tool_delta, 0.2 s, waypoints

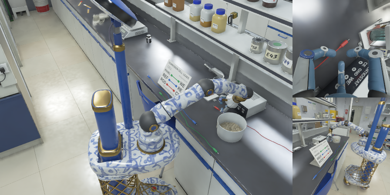R 463 1141 1301, -33 82 47, 47 -29 83, 30, tips 0 -23 132, 20 12 133, -20 12 133. Base. Camera 2022, -3 62 78, 100 5 0

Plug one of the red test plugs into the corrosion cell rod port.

R499499503500500500499t500500500i501500500m499500500
